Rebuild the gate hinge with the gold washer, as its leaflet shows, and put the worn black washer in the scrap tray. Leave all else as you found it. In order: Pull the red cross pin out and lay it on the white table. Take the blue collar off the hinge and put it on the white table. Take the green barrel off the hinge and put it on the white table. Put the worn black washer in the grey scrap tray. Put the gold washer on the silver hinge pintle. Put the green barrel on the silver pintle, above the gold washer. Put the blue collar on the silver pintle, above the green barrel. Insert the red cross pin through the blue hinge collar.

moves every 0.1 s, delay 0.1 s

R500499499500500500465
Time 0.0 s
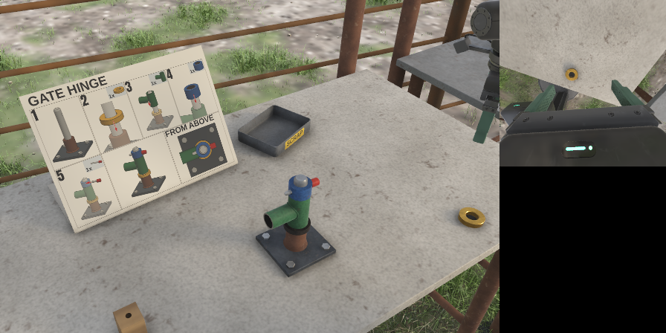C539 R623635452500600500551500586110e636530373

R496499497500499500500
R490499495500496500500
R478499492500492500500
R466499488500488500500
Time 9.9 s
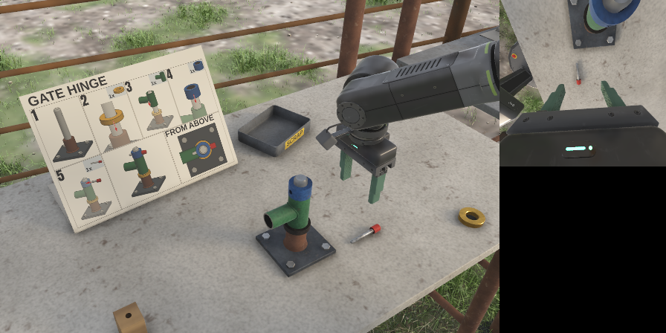C539 R552649422504600503446500584070e604538368

R457472488499500502500
R459476489499500502500
R463482490499499502500
R473494493499500502500
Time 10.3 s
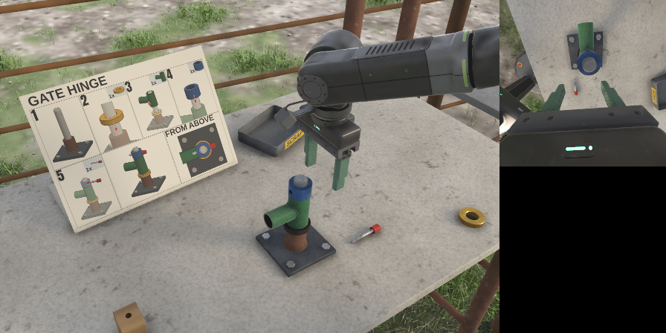C539 R533638417502600501446500584070e598540366

R483507495499500502500
R492518498
R498525499
R501522500
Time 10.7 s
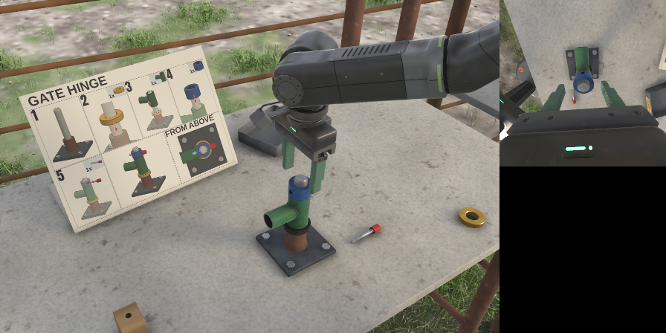C539 R526643415501600500446500584070e593543367

R502514500
R501506500
R501501499
hold
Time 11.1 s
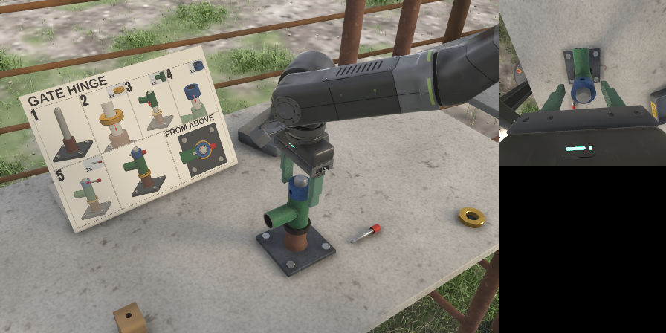C539 R526648415500600500446500584070e592544368

R501499499500500500460
R501499500500500500460
R501500500500500500460
R501500500500500500460
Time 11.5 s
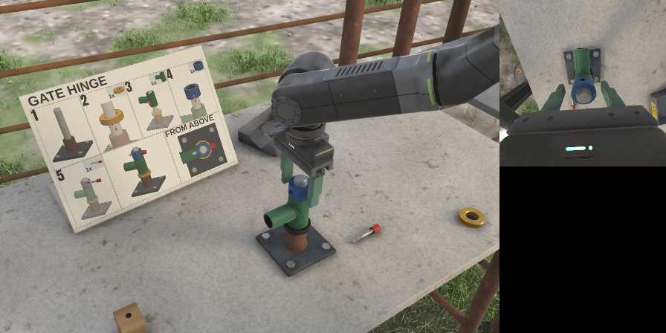C539 R526648415500600500446500584049e592544368

R502499499500500500460
R501499499500500500490
R501499499500500500490
R501499499500500500490
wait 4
R501493499
R501485499
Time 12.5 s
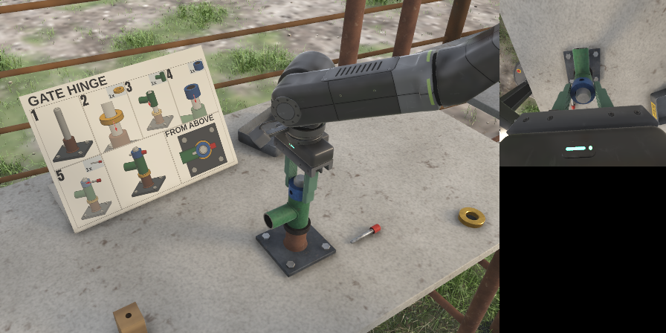C539 R526648415500600500446500584043e592544368

R501475499
R501470499
R501474499
R501482499
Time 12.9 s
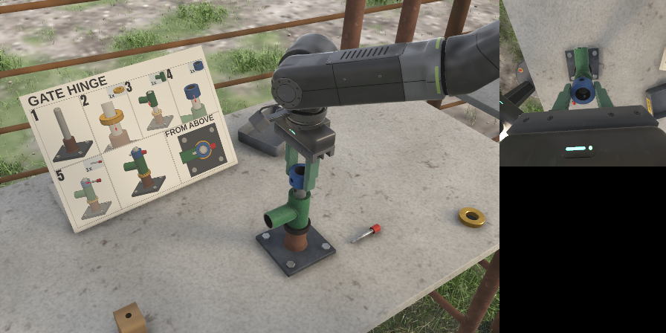C539 R526638415500600500446500584043e596541366

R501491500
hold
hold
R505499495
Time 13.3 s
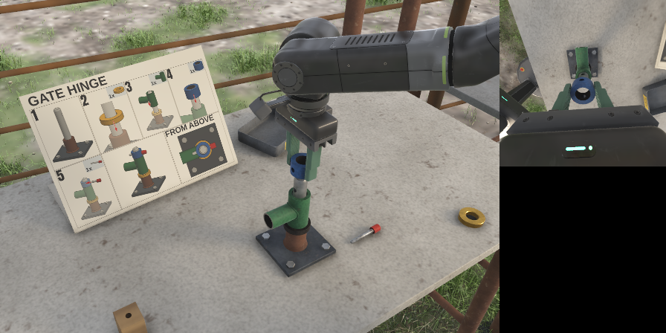C539 R526635415500600500446500584043e597541366

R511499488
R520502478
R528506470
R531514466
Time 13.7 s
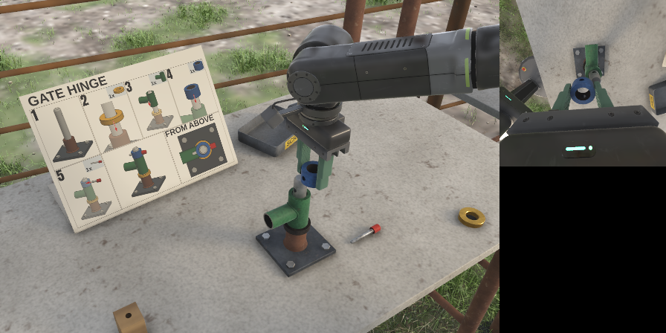C539 R534636406500600500446500584043e604536361

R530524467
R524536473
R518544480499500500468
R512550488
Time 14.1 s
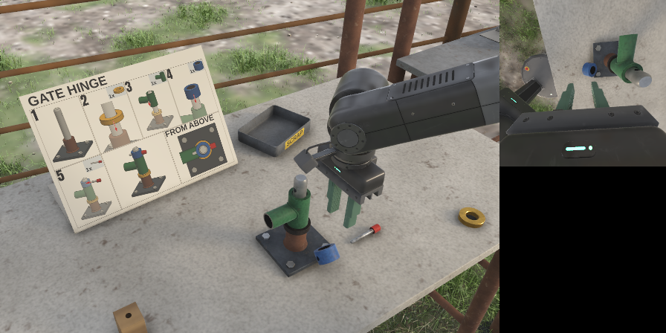C539 R545651395500600500446500584033e606534357

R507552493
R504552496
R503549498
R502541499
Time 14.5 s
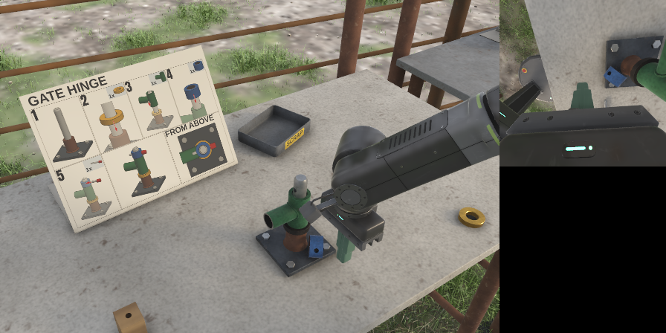C539 R547674393501600500446501584000e593542361

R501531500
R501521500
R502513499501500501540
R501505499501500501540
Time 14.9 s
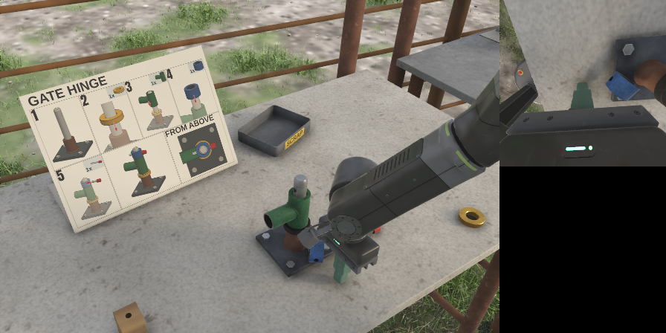C539 R547685393500600500446500584000e586547363

R501501500500500500540
R501500500500500500540
R501499500500500500540
R501499500500500500540
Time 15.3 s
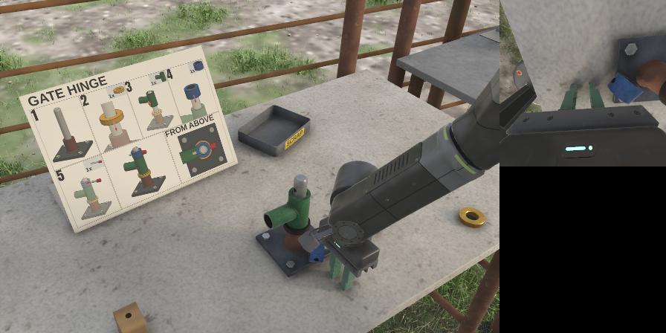C539 R547685393500600500446500584041e585547363

R501499500500500500529
hold
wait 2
R501494500
R501489500499501501496
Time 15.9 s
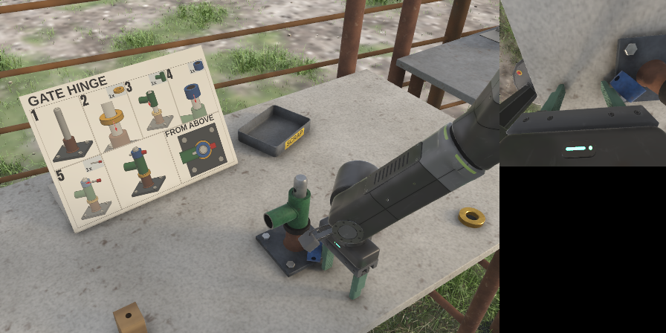C539 R547685393500600500446500584070e586547363

R505487499499502502500
R509488499498504504500
R514492498496507506506
R518496498495509508500
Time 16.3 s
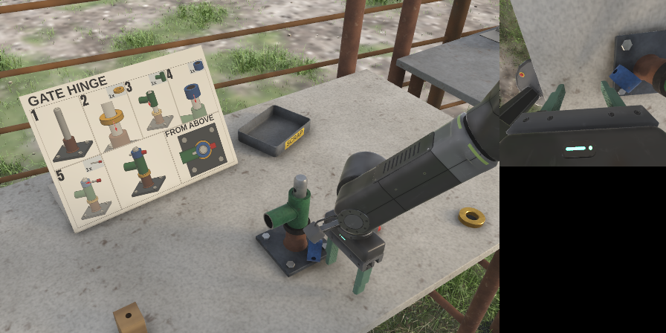C539 R549680392496600498450500586066e592543363

R521501499495511511500
R521504500495513513500
R516504501495514514500
R509501503495514515500
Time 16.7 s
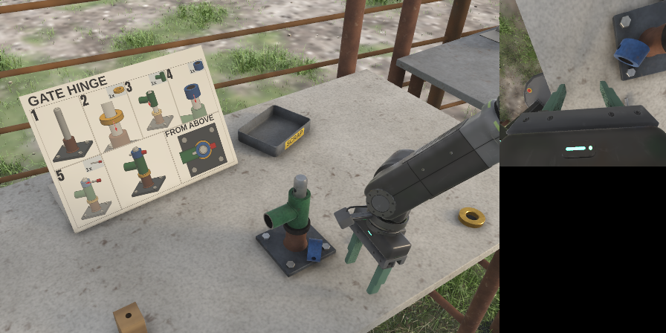C539 R558681392478597492466500594066e599540367

R501497507496514515500
R495494509496514515500
R489491510497514516500
R484489512498514516500
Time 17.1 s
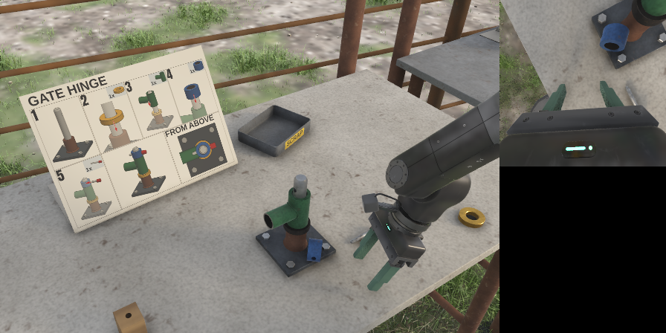C539 R557680395455589494487500599066e605539374

R482487513499513515500
R481487513500512514500
R482487512501511512500
R484489511501509510500
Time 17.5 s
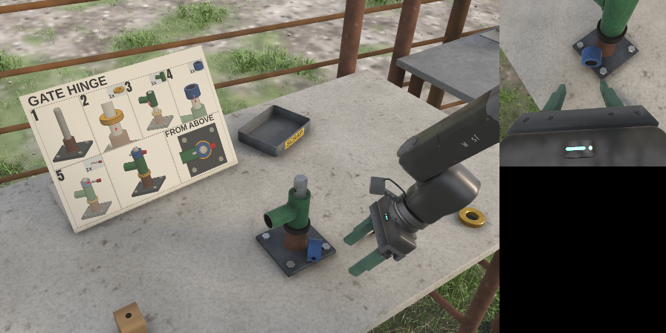C539 R549674401437577504507500600066e608539379

R488491508500506507500
R492494505500504505500
R496496502
R499498500
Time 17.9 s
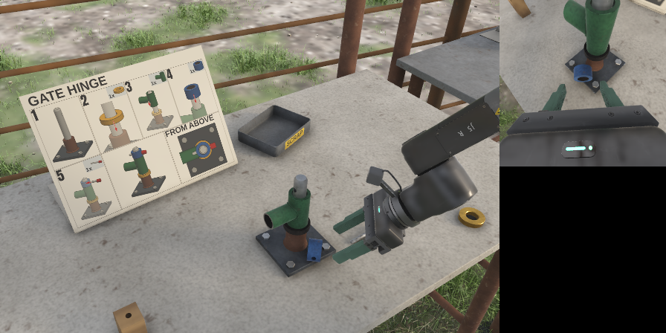C539 R544671404430571511515500599066e608540380

hold
hold
hold
R495504500
R489509501501501500500
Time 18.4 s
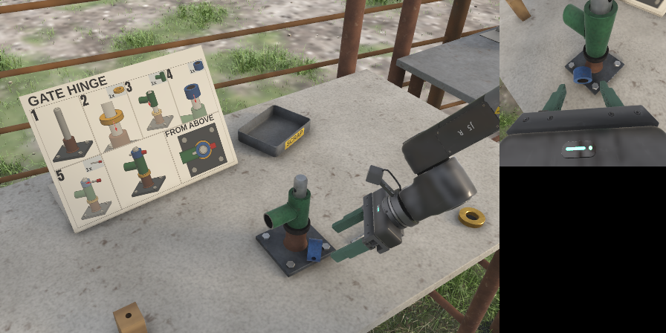C539 R544671404430571510515500599066e607540381

R484514502
R483517502
R486514502
R491509500
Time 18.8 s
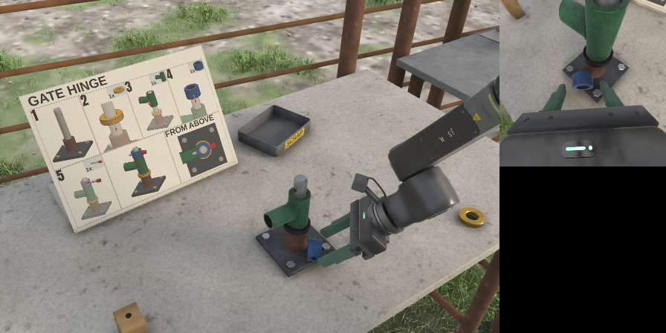C539 R537678406431571512516500599066e600546385

R496503500
hold
hold
R501500499500500501460
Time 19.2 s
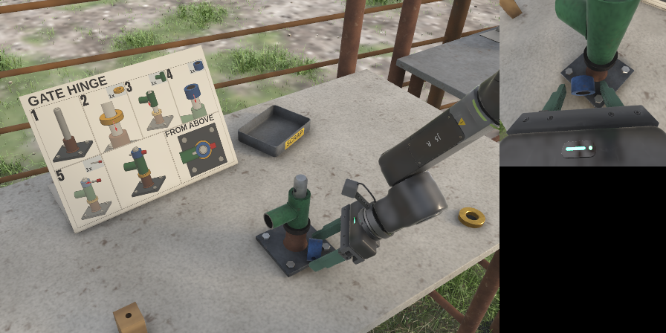C539 R535679406430571512516499599066e599547386

R501500499500500501460
R501499499500500500460
hold
R501499499500500500460
